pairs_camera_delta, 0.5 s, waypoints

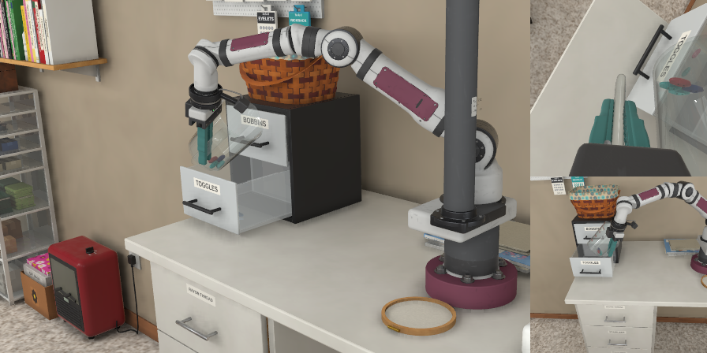R -132 -44 1639, -6 81 59, 38 -53 76, 10. Camera 636, -5 -96 -28

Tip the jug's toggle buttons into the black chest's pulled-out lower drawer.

position x=-37 y=-7 z=+94 rotation rx=+6.4 ry=-3.4 rz=+7.7 grip=-10
